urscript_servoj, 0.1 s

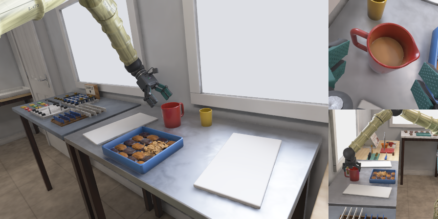R joints 119 -13 23 73 -56 -75 -41, 859 -27 118, 7 -66 -75, -99 -11 0, 104. Torso joints 711. Base. Camera 194 -710 391, 67 68 -32, 68 -73 -12
servoj([2.0694, -0.2311, 0.4049, 1.2690, -0.9798, -1.3042, -0.7242])
rq_move(19)
set_torso([0.711])
set_base([0.000, 0.000, 0.0000])

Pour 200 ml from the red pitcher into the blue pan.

servoj([1.9974, -0.2497, 0.3999, 1.1801, -0.9665, -1.3993, -0.6611])
set_base([0.000, 0.000, 0.0002])
